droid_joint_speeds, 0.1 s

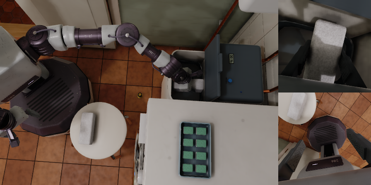R joints 153 19 -101 126 -57 52 -152, 308 -46 802, 0 0 -100, 0 -100 0, 104. L joints 95 57 -122 53 -45 -5 -44, 610 667 497, 38 38 -84, 71 -71 0, 60. Torso joints 323. Camera 668 234 1709, -18 15 -97, 66 75 0

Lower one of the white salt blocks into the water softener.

[0.00, 0.00, 0.00, 0.00, 0.00, 0.00, 0.00, 0.00, -0.03, 0.04, 0.00, 0.06, 0.03, -0.04, 0.02, 0.52, 0.000]
